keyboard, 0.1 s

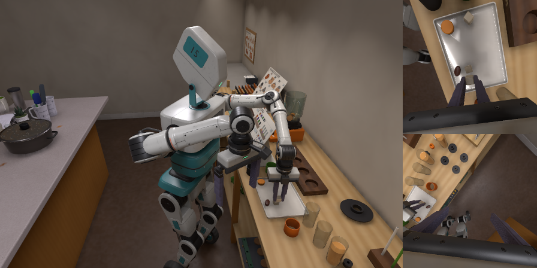R 100 571 588, 0 100 0, -83 0 -56, 128. L 343 866 849, 0 100 -1, 100 0 -2, 24. Base. Camera 932, -1 51 86, 100 2 0

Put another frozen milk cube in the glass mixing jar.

L> d8 r9 w20 x3
